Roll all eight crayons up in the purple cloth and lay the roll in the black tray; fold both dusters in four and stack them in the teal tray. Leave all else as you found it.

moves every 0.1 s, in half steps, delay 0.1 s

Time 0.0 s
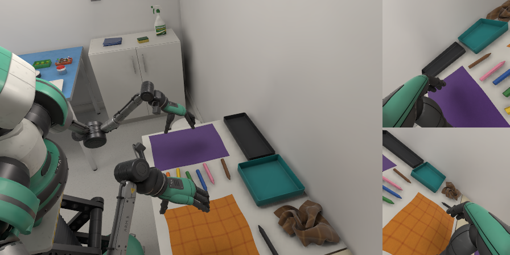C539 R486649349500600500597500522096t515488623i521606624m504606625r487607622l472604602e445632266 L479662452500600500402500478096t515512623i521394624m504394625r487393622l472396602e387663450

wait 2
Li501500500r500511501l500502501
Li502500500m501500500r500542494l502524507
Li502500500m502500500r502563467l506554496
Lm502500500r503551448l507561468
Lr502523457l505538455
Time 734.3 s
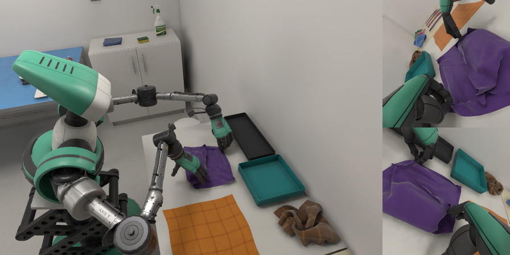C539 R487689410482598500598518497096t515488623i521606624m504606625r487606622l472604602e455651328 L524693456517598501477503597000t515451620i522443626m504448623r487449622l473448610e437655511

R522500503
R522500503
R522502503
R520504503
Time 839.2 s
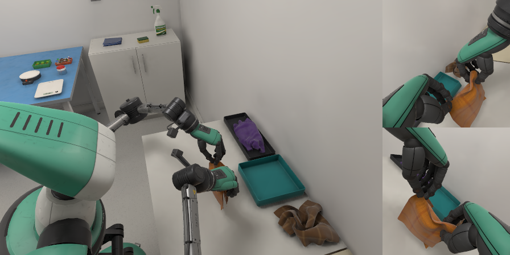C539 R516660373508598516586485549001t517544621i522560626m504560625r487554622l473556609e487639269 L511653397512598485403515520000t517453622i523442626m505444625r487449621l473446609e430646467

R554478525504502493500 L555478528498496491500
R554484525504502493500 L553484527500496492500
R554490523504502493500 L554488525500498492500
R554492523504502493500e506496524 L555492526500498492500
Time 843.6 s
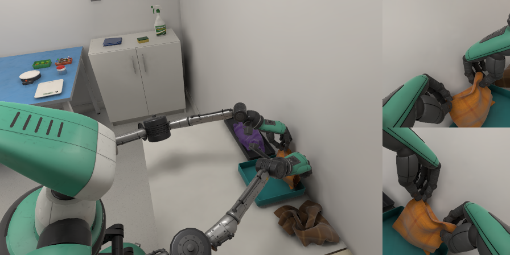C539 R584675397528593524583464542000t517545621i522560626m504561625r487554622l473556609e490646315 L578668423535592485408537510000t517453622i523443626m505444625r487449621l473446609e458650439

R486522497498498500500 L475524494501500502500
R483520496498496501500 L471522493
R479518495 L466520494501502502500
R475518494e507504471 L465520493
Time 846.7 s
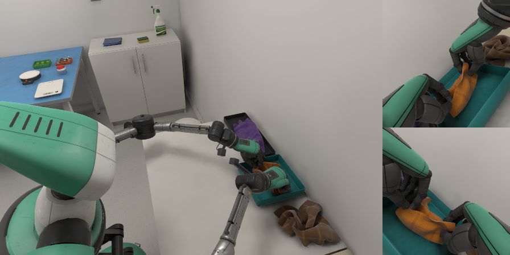C539 R567688393525595521582468547000t517545621i522560626m504561625r487553622l473556609e492653298 L555686418530595488406532512000t517453622i523442626m505444625r487449621l473446609e439662458

R497498497t498489503i500501500m500501500l500507500 L495498503t499512503i499499500m500497501r500493500l500494500
R497498497t498482502i500508499m500507500r500510500l500508500 L496498501t499518503i499493500m500491501r500491500l500492500
R496498499t499484501i500511500m500509500r500510500l500509500 L496496499t499515501i500490500m500491500r500491500l500490500
R496496499t500490500i500508500m500507500l500508500 L496496499t500509500i500493500m500493500l500492500
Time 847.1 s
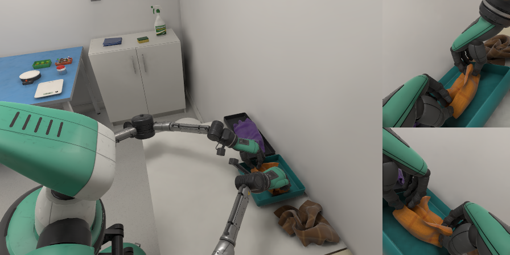C539 R566687393525595520582468547009t515536624i521560625m504561625r487561622l473563609e492653297 L554686418530595488406532512006t515462624i521441625m504441625r487441621l472440609e439662459

R495496497t500497500 L494496499r500496500l500495500
R491494496 L492492500
R489492495 L489488502
R486492497e501490488 L489484502
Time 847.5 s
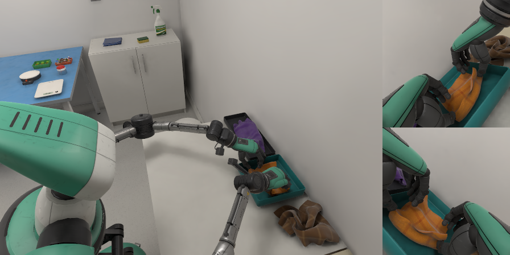C539 R565687392525595521582468547030t515524624i521569625m504569625r487570622l473571609e492653296 L553686418530595488406532512026t515474624i521433625m504433625r487433621l472431610e438662460

R484492496 L489482503
R485492494 L486474507
R485488494 L483466510
R484478490 L483462510
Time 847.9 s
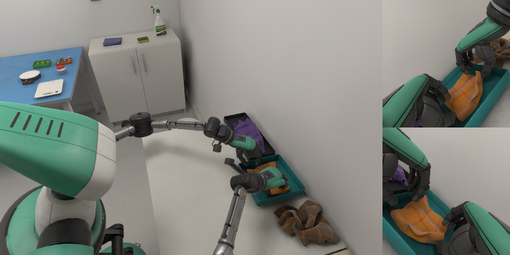C539 R562685391525595521582468547030t515524624i521569625m504569625r487570622l473572609e492651293 L550681419530594488406532512026t515474624i521433625m504433625r487432621l472430610e436661461

R483468486 L483462512t500503500i500497500m500497500r500497500l500497500
R483464484 L485464513500500502500e491478510
R483464484500498502500t500499500i500501500m500501500r500501500l500501500 L488468514499498504500
R486464480501498504500 L490472514499498506500
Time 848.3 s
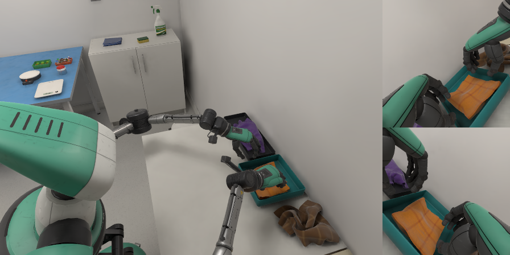C539 R559679389525595521582468547030t515524624i521569625m504569625r487570622l473572609e492649289 L547674422530595488406531512030t515476624i521431625m504431625r487430622l472428610e434657464

R489464477501496506500m500501500 L491474512498498508500
R492464473501496506500 L491472512499496506500
R490464473501496506500 L491472512499496504500
R490464475500496508500 L492484508499498504500
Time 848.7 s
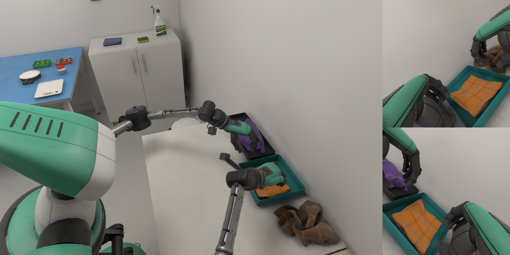C539 R556671384521595522582471549032t515523624i521570625m504570625r487571622l473572609e492646284 L545668425526596487404527509032t515477624i521430625m504430625r487429622l472427610e434654464

R491466477501496506500 L497494503500500502500
R495480486501498504500
R499494494
hold
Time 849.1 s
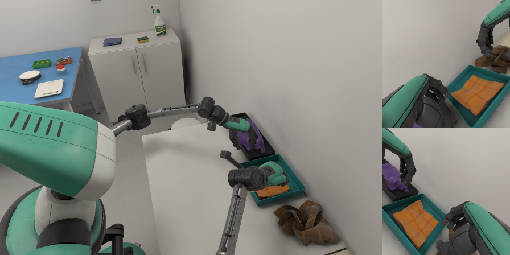C539 R554665379516596523582474551032t515523624i521570625m504570625r487571622l473572609e491644280 L544666426525596487404526509032t515477624i521430625m504430625r487429622l472427610e434653465

hold
R516510494491508502500e503488513 L487500503503512503500
R532522487484518506500 L473502508506526508500
R538526487484520506500 L470502513506530510500
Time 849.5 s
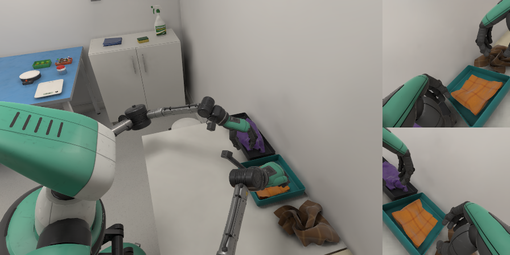C539 R556666378516597520584476549032t515523624i521570625m504570625r487571622l473572609e491643281 L542666426523596487404525512032t515477624i521430625m504430625r487429622l472427610e433653465

R538528487484520506500 L470500511506530510500
R539528485482522506500 L469502509508530510500
R537526484482522506500 L469502509508530510500
R525526490485518504500 L471502509505528512500
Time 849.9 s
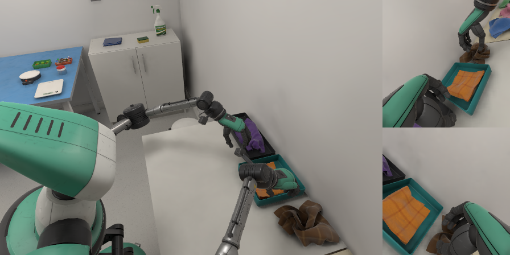C539 R564673375512599505592487538032t515523624i521570625m504570625r487571622l473573609e492642290 L535666428514598488408517535032t515477624i521430625m504430625r487429622l472427610e432653466

R515526496487514503500 L471502507506528510500
R511526498489512502500 L471502501506530508500
R509528498489512502500 L472502497507530504500
R511528498489512502500 L473504493508528502500
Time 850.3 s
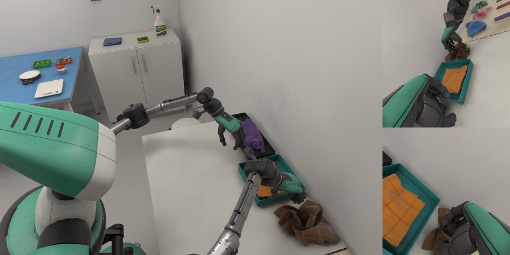C539 R568679373509599494596493528032t515523624i521570625m504570625r487571622l473572609e493642298 L529667430505599491417509555032t515477624i521430625m504430625r487429622l472427610e432653466

R511524498491512502500 L471506491507528504500e498494501
R504514499494508501500 L471506491505528503500
L473504493506528501500
R500498498500500500500 L473504493508528502500
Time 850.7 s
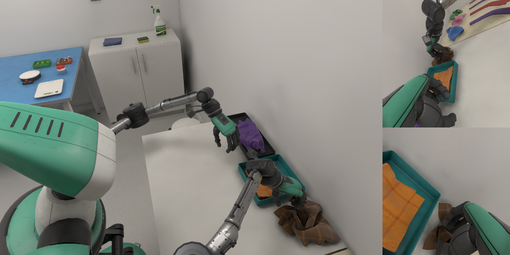C539 R570684372506599487598497520032t515523624i521570625m504570625r487571622l473572609e492643305 L523668428502600496431504572032t515477624i521430625m504430625r487429622l472427610e432652466

L475504492505526503500
L485502494503516503500
L494500499
L498498500500502500500
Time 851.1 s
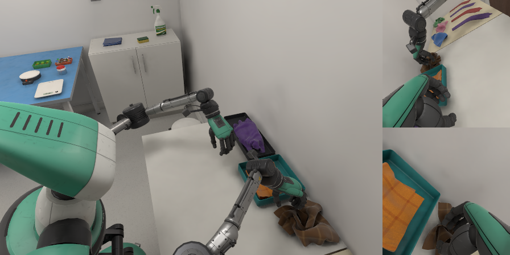C539 R570684372506599487598497520032t515523624i521570625m504570625r487571622l473572609e492643305 L518669427500600500445500583032t515477624i521430625m504430625r487429622l472427610e432652466

hold
hold
R499512498t500502500i500498500m500498500r500498500l500498500
R497526497t501506499i500497499
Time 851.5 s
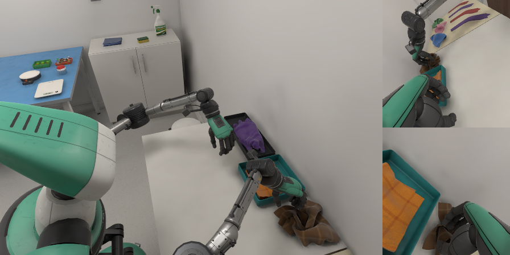C539 R570684372506599487598497520032t515523624i521570625m504570625r487571622l473572609e492643305 L518669427500600500446500584032t515477624i521430625m504430625r487429622l472427610e432652466

R495532495t500502500i500498500 L500500500
R497530497500500498500t500506499i500497499
R499524498t500498500i500500501e499504494
R498520500i500501500
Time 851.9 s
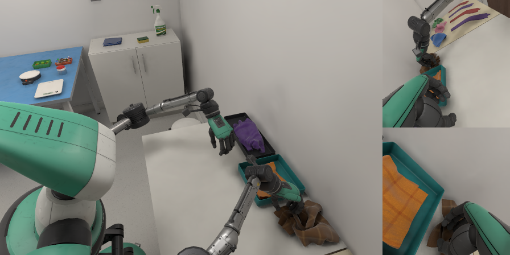C539 R570690371507599487598496520026t515527624i521568625m504568625r487569622l473571609e493646303 L518669427500600500445500584032t515477624i521430625m504430625r487429622l472427610e432653466

R498516500t500497501
R498518500
R500512500
R500508500
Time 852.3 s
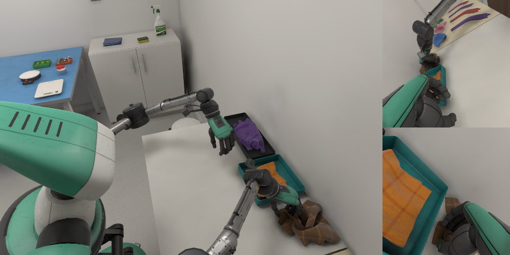C539 R570694371507599487598496520028t515525624i521568625m504568625r487569622l473571609e492647302 L518669427500600500445500584032t515477624i521430625m504430625r487429622l472427610e432652466

R500506500
R498506500
hold
Rr500500499
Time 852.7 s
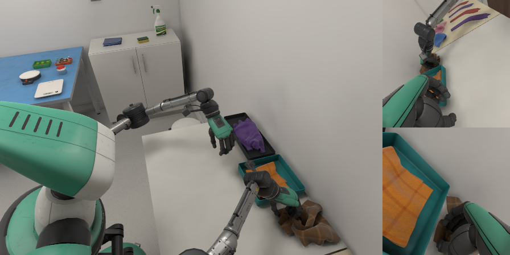C539 R570696371507599487598496520028t515526624i521568625m504568625r487569622l473571609e492647303 L518669427500600500445500584032t515477624i521430625m504430625r487429622l472427610e432652466

Rt500499500
R500502500
Rt500501500i500498500m500498500r500498500l500498500
R502502500t500504500i500499500m500499500r500495501l500495500
Rt501511497i500496499m500498499
R504502501t502520495i499491498m500495499r500496500l500496500
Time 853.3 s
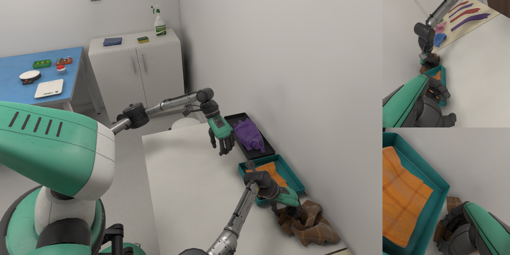C539 R570696371507599487598496520026t515526624i521567625m504567625r487567621l473569609e492648303 L518669427500600500445500584032t515477624i521430625m504430625r487429622l472427610e432652466

Rt503526490i499487496m500493498
R502500500t502516494i500491497r500498500
R502500500t500501500i500498500m500498500r500497500l499497500
R504498501t499495503i500500501m500500501
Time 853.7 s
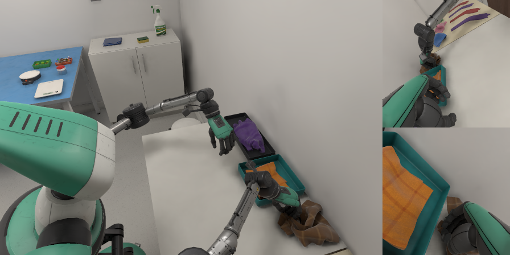C539 R571696371507599487598496520000t517547618i521560623m504561623r487562622l473565609e492648303 L518669427500600500445500584032t515477624i521430625m504430625r487429622l472427610e432652466

R504498501i500499501m500500501r500497500l500497500
R504500501t500499501i500498500m500499500l500497500
Ri500497500m500498500r500497500l500497500
R502500499t500502500m500498500
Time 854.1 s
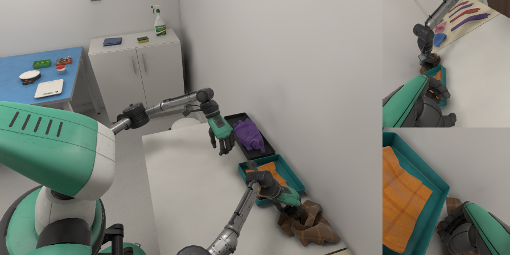C539 R571696372507599487598496520001t516543621i521558624m504560624r487559622l472561609e492648304 L518669427500600500445500584032t515477624i521430625m504430625r487429622l472427610e432652466

R504500499t500502500
Rt500503499i500498499m500498500r500499500l500499500
Rt500504499i500497499r500498500l500498500
hold
hold
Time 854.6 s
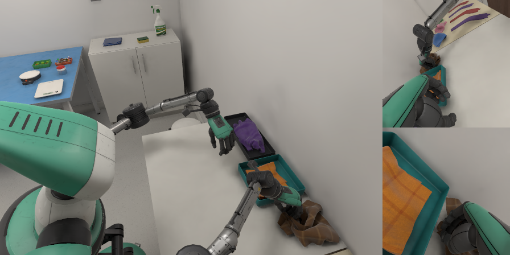C539 R572696372507599487598496520000t516544621i521557624m504558624r487557622l472559609e492648305 L518669427500600500445500584032t515477624i521430625m504430625r487429622l472427610e432652466

Rm500499500l500499500
Rr500499500
Ri500496499m500499500
Rt501504499m500499500
Rl500499500
R498496500m500499500r500499500
R496490499t501506498i500495499m500498500
R494488499t500504499l500499500
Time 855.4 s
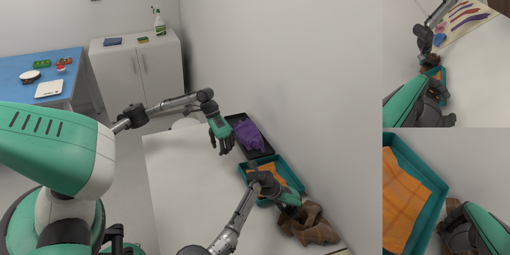C539 R572696372507599487598496520000t516545622i521557624m504556624r487554622l472556609e492648305 L518669427500600500445500584032t515477624i521430625m504430625r487429622l472427610e432652466

R494486499t500504499r500499500
R490486498t501505498m500499499r500498500l500498500
R483486496i499495498
R479488495
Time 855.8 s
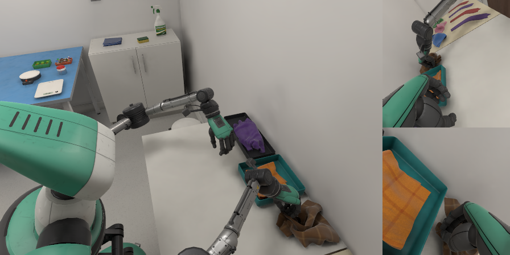C539 R570693371507599487598496520000t515546622i521557625m504554624r487553622l472555609e492647303 L518669427500600500445500584032t515477624i521430625m504430625r487429622l472427610e432652466

R481488495m500499500
R481488495
R481488495t501504499
hold
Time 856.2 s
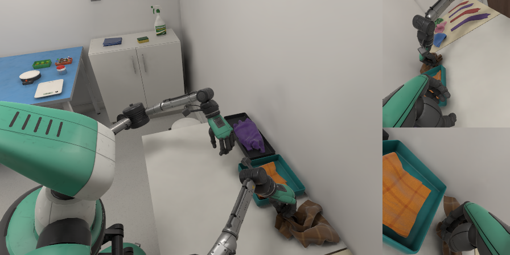C539 R566690370507599487598495520000t515546621i521556625m504554624r487552622l473554609e493646299 L518669427500600500445500584032t515477624i521430625m504430625r487429622l472427610e432652466

R496498499
hold
hold
hold
hold
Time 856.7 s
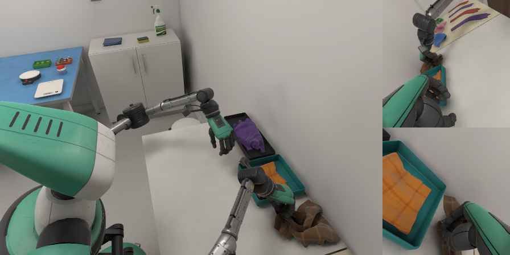C539 R565690370507599487598496520000t515548621i521557625m504554624r487552622l473554609e493645298 L518669427500600500445500584032t515477624i521430625m504430625r487429622l472427610e432652466

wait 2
Ri500494499
hold
Ri500494498r500499500
Rt502504499m500498500l500499500
hold
R498498500t501504498i499495498
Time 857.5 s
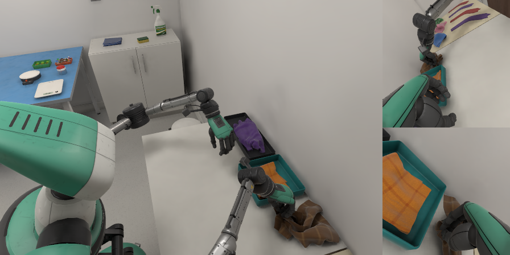C539 R565690370507599487598496520000t515548621i521555625m504554624r487552622l472554609e493646298 L518669427500600500445500584032t515477624i521430625m504430625r487429622l472427610e432652466

R483490496t502508497i499493498m500497499r500499500l500499500
R462480489t502511495i499491497m501496498e501484469
R450476484502494500500t503513494i499489496
R447478483503488503500t503516493i499487495m501495498
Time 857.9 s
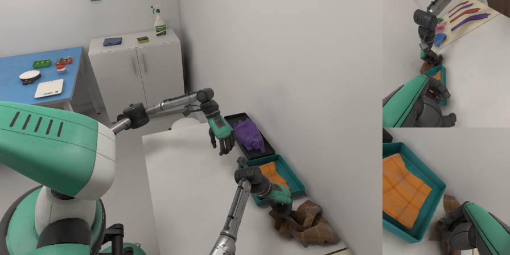C539 R561688369507599487598495520000t514548621i521555625m504553624r487550622l473552609e493644294 L518669427500600500445500584032t515477624i521430625m504430625r487429622l472427610e432652466

R447482483505486505500t504518491i499486494m500494497
R445484482507484506500
R443488480505484505500t503512494i499488495m500495497r500501500l500501500
R443490480503484505500t502503498i499494498m500498499e488496450
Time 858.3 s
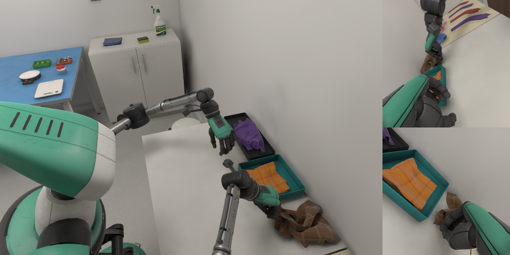C539 R549684366506599492595496530000t514550621i521555625m504553624r487550622l473552609e491644282 L518669427500600500445500584032t515477624i521430625m504430625r487429622l472427610e432652466

R443492480503484505500t501494502i500499500m500500501e487494454
R441492480502484507500t501494502m500501501
R443494482502484507500t500495501i500499500
R445494482502486507500
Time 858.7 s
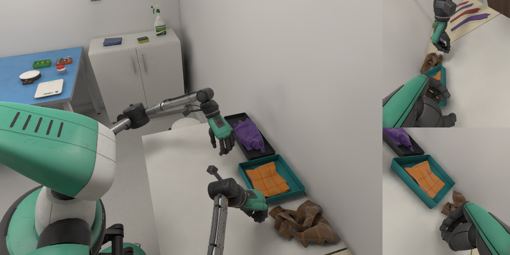C539 R538682362505600495592498540000t514547622i521555626m504553625r487551622l473553609e488643272 L518669427500600500445500584032t515477624i521430625m504430625r487429622l472427610e432652466

R448496483503486505500
R450498484503484505500t501507497i500496498m500498498
R452498484503484503500t503517493i499490496m501495498
R456498485501484502500t504523489i499487494m501493497
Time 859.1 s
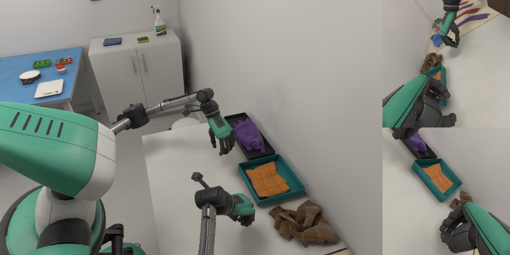C539 R525682358502600498586500551000t514544622i521554625m504553625r487551622l473553609e485644263 L518669427500600500445500584032t515477624i521430625m504430625r487429622l472427610e432653466

R456500485501484502500t503515493i499491496m500495498e482496471
R458500486503486503500t500492503i500499501m500498501
R471498491501490502500t500490503i499502501m500501501
Rt500494501i499500500m500499500
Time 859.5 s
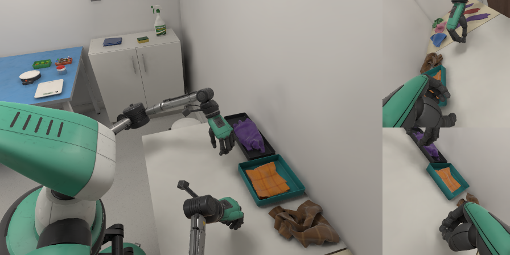C539 R516681355501600499580500560000t514549621i522554625m504552625r487551622l473553609e481644256 L518669427500600500445500584032t515477624i521430625m504430625r487429622l472427610e432652466

Rt500499500i500499499m500499499
Rt501509497i500494498m500497498
Rt502516494i499491497m500496498
R520490501502506499500t501508497i499497498m500501499r500504501l499504500
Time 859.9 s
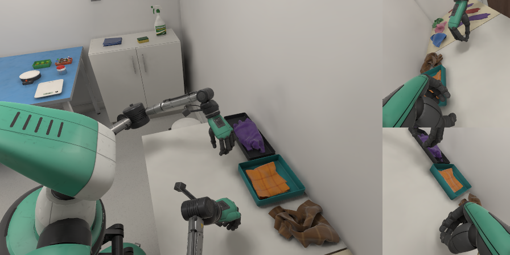C539 R514681354500600499578500562000t514542623i522553625m504551625r487551622l473553609e480644256 L518669427500600500445500584032t515477624i521430625m504430625r487429622l472427610e432652466

R544478505503512495500t500490501i501510501m500512501r500509500l498512501
R558474506504514493500t500476502i501519501m500517501r500521501l499520500
R560472506504516493500t500474503i501516501m500520501r501517500l501518500
R558474506504516493500i499514500r501510499l501511499
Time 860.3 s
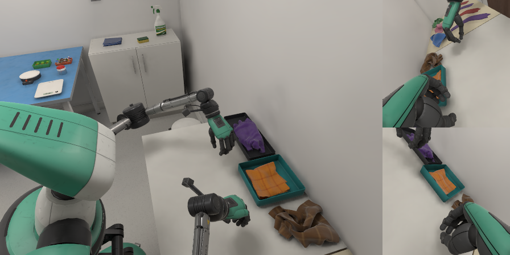C539 R522678355503600501582497556010t514536623i522561626m504561625r487561622l471565610e482644258 L518669427500600500445500584032t515477624i521430625m504430625r487429622l472427610e432652466

R558476506504514493500i499507500r500506499l501505499e511488521
R556480505503514495500t501499500i499503500
R556484505503514495500t501500500
R556488505503514495500
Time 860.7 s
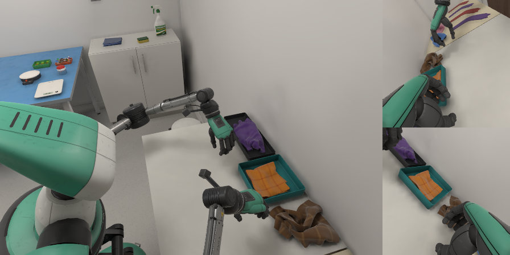C539 R535673357507600503588492547041t514519624i522575626m504574626r488574622l473576609e485642263 L518669427500600500445500584032t515477624i521430625m504430625r487429622l472427610e432652466

R557490503501514496500
R556490505501514496500
R556490505501514496500
R554490505501514496500e511490531
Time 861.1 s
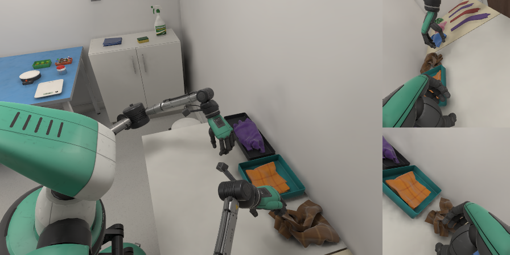C539 R546671358510599504592489538040t515519624i521574626m504574626r487575622l473577609e487642269 L518669427500600500445500584032t515477624i521430625m504430625r487429622l472427610e432652466

R552490504501514494500e509488529
R536494503
R514498501500504498500
hold
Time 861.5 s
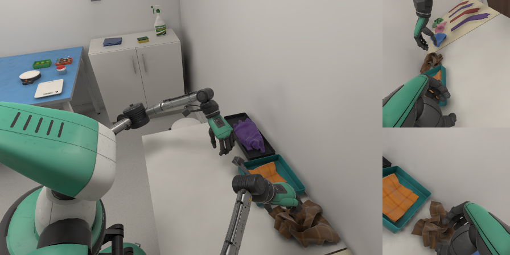C539 R559669359513599503595487529040t515519624i521574626m504574626r487575622l473577609e490640275 L518669427500600500445500584032t515477624i521430625m504430625r487429622l472427610e432653466

hold
hold
Rt500498500i499503500m500498499
Rt500490501i498513501m501485490r500492497l501496500
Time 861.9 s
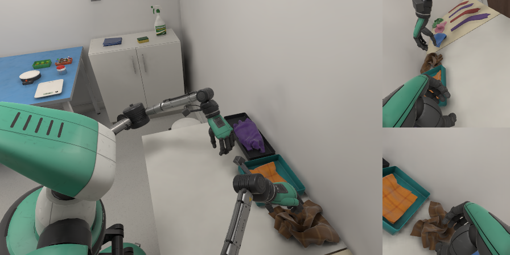C539 R559669359513599503595486528040t515519624i521574626m504574626r487575622l473577609e490640276 L518669427500600500445500584032t515477624i521430625m504430625r487429622l472427610e432653466

Rt500479501i496523500m501475474r501474482l503481494
Rt500473499i495525498m502473459r502467461l506464475
Rt500479497i498518497m500486464r503476451l505468458
Ri498510497m500497480r502491468l502485462
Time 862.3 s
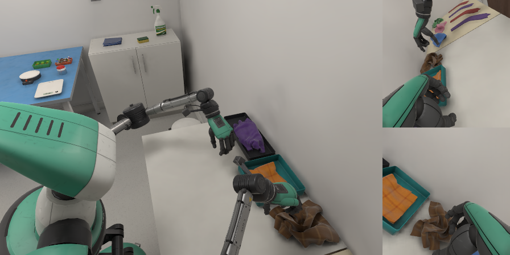C539 R559669359513599503595486528058t515499626i519596627m505548599r489548602l476555601e490640276 L518669427500600500445500584032t515477624i521430625m504430625r487429622l472427610e432653466

Ri498503499m501499490l501498479
Rm501499495r500500498l500501492
Rt500499500r500501496l500500496
Rl500500497
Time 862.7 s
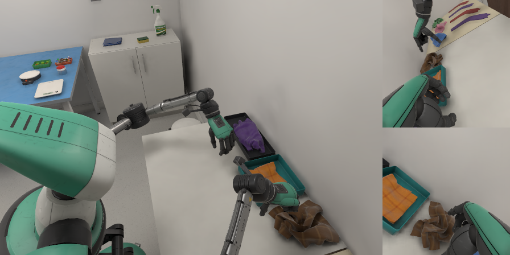C539 R559669359513599503595486528071t515489623i516604624m506544576r490539570l479539563e490640276 L518669427500600500445500584032t515477624i521430625m504430625r487429622l472427610e432653466

hold
Rt500506501i500499500
R503504505t500511502i500494502
R507512514500498502500t500512501i500489501
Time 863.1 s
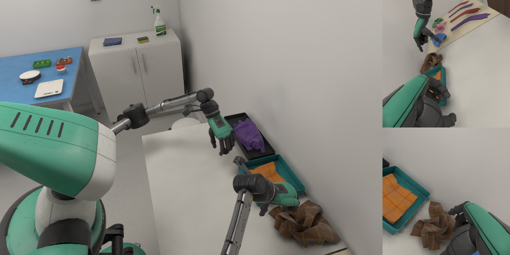C539 R559669359513599503595486528072t515488623i515605624m506543574r490540566l479539560e490640276 L518669427500600500445500584032t515477624i521430625m504430625r487429622l472427610e432653466

R510518519499498504500t500513500i500485501
R509518521t500511500i500489500
R509518521500500502500t500501500i500498500
R509518521499500504500t500511500i500490500m500500499r500500499l500500499
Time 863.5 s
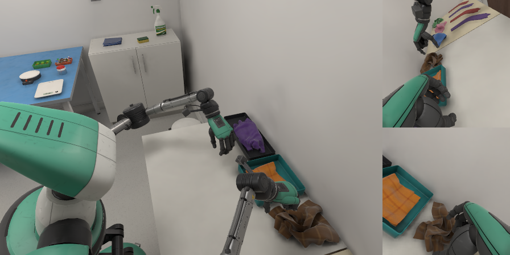C539 R561672362511599503595488529046t515505624i515590625m506543574r490540566l479539560e491641280 L518669427500600500445500584032t515477624i521430625m504430625r487429622l472427610e432653466

R510518519499498504500t500503500i500497500m499500500r499500500l501500500
R509518521500498502500t500504500i500496500m500500501
R510518517500498502500t500505500i500496500m500500501
R507518512t500508500i500491500
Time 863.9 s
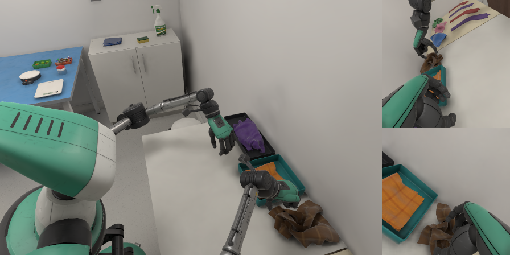C539 R563677367508600502595491530038t515511625i515585626m506543574r490540566l479539560e492643286 L518669427500600500445500584032t515477624i521430625m504430625r487429622l472427610e432653466

R506520510500500502500t500503500i500496500m500500499
R506520510499500504500t500498500
R505520512t500502500i500497500
R505520512500498502500t501509499i501489499m500500499r500500499l500500499
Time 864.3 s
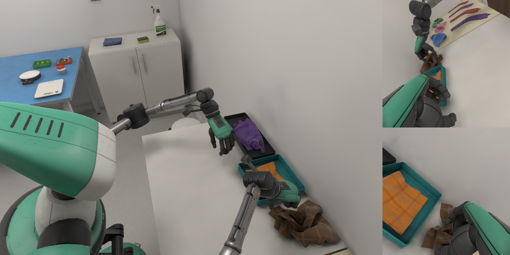C539 R565681369506600502595494530031t515515625i515579626m506543574r490540566l479539560e492644289 L518669427500600500445500584032t515477624i521430625m504430625r487429622l472427610e432653466

R506520510499498504500t500500499i500499500m500501500r501500500
R506518510t500501500i500501500m500500501l500500501
R504522507500500502500i499503500m500500501r500500501l500500501
R501530502
